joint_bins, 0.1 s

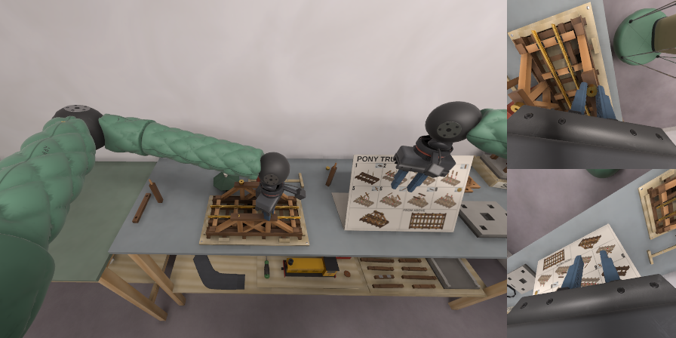R joints 114 82 -116 131 90 -86 63, 544 -427 1163, 0 0 -100, 25 97 0, 32. L joints 84 26 -102 125 77 -81 162, 530 -44 1029, 0 0 -100, -88 47 0, 18. Torso joints 834. Base. Head 1 43. Camera 145 -3 1598, 73 2 -69, 3 -100 0

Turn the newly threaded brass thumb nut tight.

128 128 128 128 128 128 128 74 130 128 126 128 129 130 94 0 128 128 128 128 128 128
